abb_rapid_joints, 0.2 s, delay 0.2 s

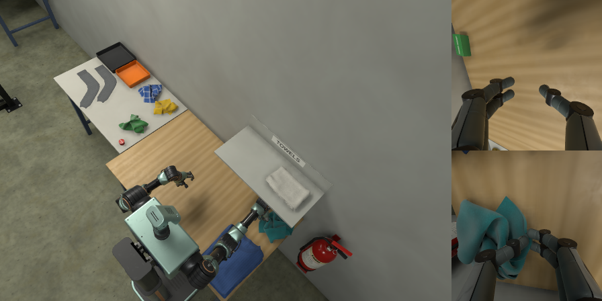R joints 39 -7 59 -14 -95 -91, 631 -213 60, 7 -14 -99, -5 99 -15, 0, tips 0 -5 141, 12 8 145, -12 10 145. L joints -9 25 135 24 -97 9, 423 269 137, 42 -7 -91, -89 16 -42, 40, tips 0 29 145, 12 -28 147, -12 -28 147. Torso joints 751. Base. Camera -104 -364 1944, 41 30 -86, 71 -69 10
T_ROB_R: MoveAbsJ [39.4,-6.7,59.5,-13.8,-95.0,-90.6], vmax, fine, tool0;
T_ROB_R: g_MoveTo 0.0;
T_ROB_R: Set_thumb [0.0,-5.5,141.2];
T_ROB_R: Set_index [11.5,8.0,144.5];
T_ROB_R: Set_middle [-11.5,9.9,145.5];
T_ROB_L: MoveAbsJ [-9.2,24.5,135.1,24.4,-96.9,8.9], vmax, fine, tool0;
T_ROB_L: g_MoveTo 39.7;
T_ROB_L: Set_thumb [0.0,28.9,145.4];
T_ROB_L: Set_index [11.5,-27.8,146.7];
T_ROB_L: Set_middle [-11.5,-28.0,146.6];
Set_torso [751.0];
Set_base [0.0,0.0,0.0];

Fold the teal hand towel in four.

T_ROB_R: MoveAbsJ [39.4,-7.0,59.4,-14.2,-95.0,-90.5], vmax, fine, tool0;
T_ROB_R: Set_thumb [0.0,17.2,127.1];
T_ROB_R: Set_index [11.5,-11.9,133.6];
T_ROB_R: Set_middle [-11.5,-13.6,133.3];
T_ROB_L: MoveAbsJ [-9.4,25.6,135.0,25.3,-96.1,9.5], vmax, fine, tool0;
T_ROB_L: g_MoveTo 39.8;
T_ROB_L: Set_thumb [0.0,29.6,145.5];
T_ROB_L: Set_index [11.5,-27.9,146.7];
T_ROB_L: Set_middle [-11.5,-27.5,146.6];
Set_base [0.1,52.2,0.0];
